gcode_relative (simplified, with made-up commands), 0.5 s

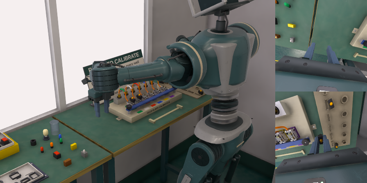R 416 -267 97, 0 0 -100, -1 -100 0, 14. L 365 358 126, 0 0 -100, 2 -100 0, 40. Base. Camera -692 1211 849, 64 -65 -42, -71 -70 0

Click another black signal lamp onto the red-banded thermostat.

T1 G91 G1 X9.8 Y108.0 Z13.0 A0.0 B0.0 C0.0 S0.0
